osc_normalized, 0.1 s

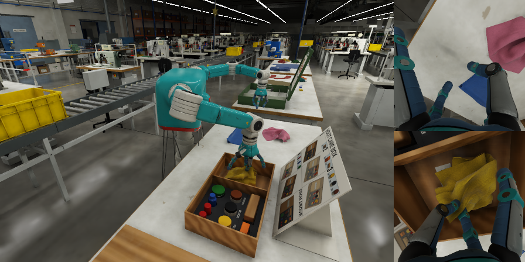R 354 -454 86, 0 0 -100, -19 98 0, 0, tips 0 -7 126, 79 0 120, 0 5 127, -76 0 121. L 513 228 150, 1 0 -100, 94 -34 1, 40, tips 0 27 124, 96 0 109, 0 -27 123, -96 0 109. Base. Camera 220 -1206 616, -10 90 -43, 99 11 -1

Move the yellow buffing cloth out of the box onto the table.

[-0.007, -0.002, 0.062, 0.000, 0.000, 0.000, 1.00, 0.000, 0.000, 0.000, 0.000, 0.000, 0.000, 0.000, 0.000, 0.000, 0.000, 0.000, 0.000, 0.000, 0.000, 0.000, 0.000, 0.000, 0.000, 0.36, 0.000, 0.000, 0.000, 0.000, 0.000, 0.000, 0.000, 0.000, 0.000, 0.000, 0.000, 0.000, 0.000, 0.000, 0.000]
